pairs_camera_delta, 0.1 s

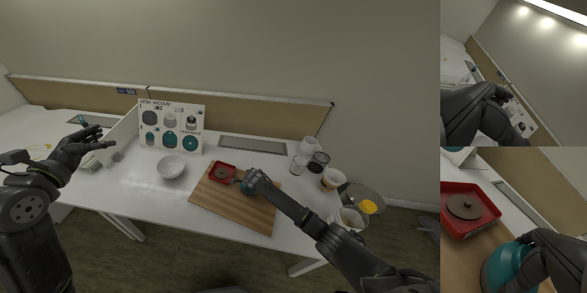R 133 181 772, 0 72 69, 22 -68 70, 81, tips 13 -20 96, 18 91 104, 3 92 104, -11 90 102, -23 82 89. L -299 -28 404, 65 -44 62, 75 42 -50, 81, tips 13 10 103, 18 -89 104, 3 -89 105, -11 -90 102, -24 -88 86. Base. Camera 719, 0 -72 -69

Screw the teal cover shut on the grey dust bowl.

R: position x=+1 y=+1 z=-1 rotation rx=+0.0 ry=-24.1 rz=-23.3 thumb thumb_x=+0 thumb_y=+3 thumb_z=+1 index index_x=+0 index_y=-1 index_z=+0 middle middle_x=+0 middle_y=+0 middle_z=+0 ring ring_x=+0 ring_y=+0 ring_z=+0 little little_x=+0 little_y=+1 little_z=+0 | L: position x=+1 y=+0 z=-1 rotation rx=+0.1 ry=-0.1 rz=+0.1 | base forward=+0 left=+0 turn_left=+0.0
